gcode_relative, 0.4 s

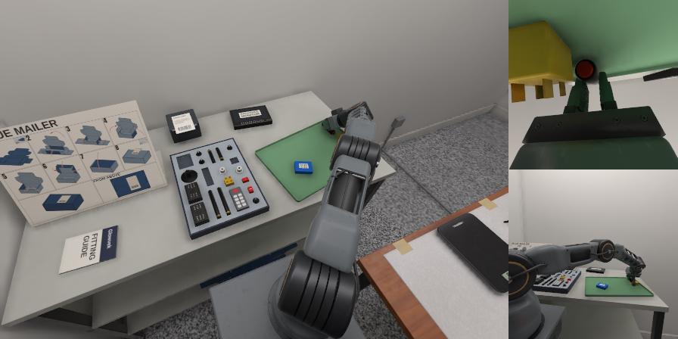R 628 -451 33, 68 4 -73, -6 100 0, 20. Base. Head -21 50. Camera 11 138 672, 60 -23 -77, -36 -93 0

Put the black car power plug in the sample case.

G91 G1 X-3.0 Y18.2 Z49.3 A0.0 B-0.1 C3.8 S0.4
